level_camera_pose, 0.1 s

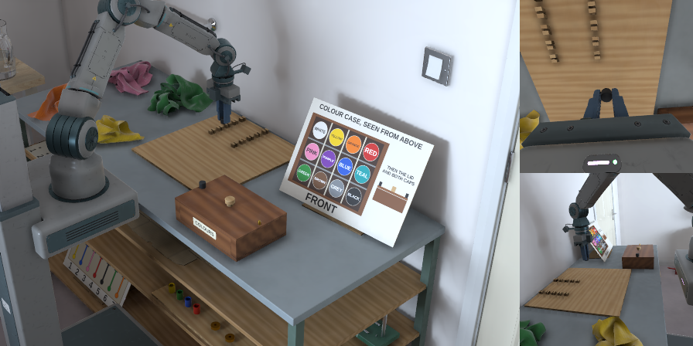R -112 1182 2240, 0 100 0, 67 0 -74, 19. Base. Camera 2108, 0 53 85, 100 0 0
R472796810500600500567500426019 B500500500

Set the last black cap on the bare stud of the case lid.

R475796797500600500567500426000
